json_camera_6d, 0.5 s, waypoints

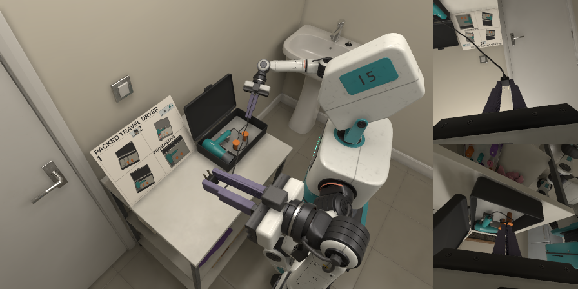R 160 -145 1412, -30 96 1, 93 29 -22, 3. L -6 73 573, -79 -30 53, -59 62 -53, 23. Base. Camera 1106, 2 -63 -78
{"right": {"position": [0.160, -0.145, 1.412], "rotation": [0.208, 0.056, 0.977, 0.933, 0.290, -0.215], "gripper": 0.003}, "left": {"position": [-0.006, 0.073, 0.573], "rotation": [0.170, 0.727, 0.665, -0.587, 0.617, -0.525], "gripper": 0.023}, "base": [0.000, 0.000, 0.000]}

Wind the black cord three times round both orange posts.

{"right": {"position": [0.160, -0.148, 1.410], "rotation": [0.151, 0.058, 0.987, 0.959, 0.234, -0.160], "gripper": 0.000}, "left": {"position": [0.008, 0.072, 0.574], "rotation": [0.167, 0.730, 0.663, -0.601, 0.608, -0.519], "gripper": 0.000}, "base": [0.000, 0.000, 0.000]}
